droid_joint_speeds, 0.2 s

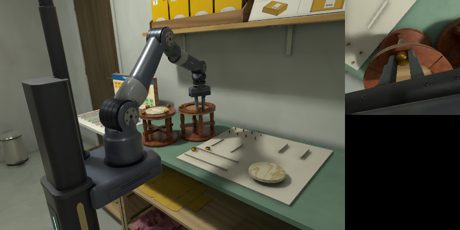R joints -10 53 60 0 67 129, 623 97 194, 0 0 -100, -87 49 0, 24. Torso joints 574. Base. Camera -372 -746 583, 65 70 -31, 72 -69 -7

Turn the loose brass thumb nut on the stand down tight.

[0.00, 0.01, -0.01, 0.00, 0.01, -0.04, 0.64, 0.000, 0.000, 0.000, 0.00]
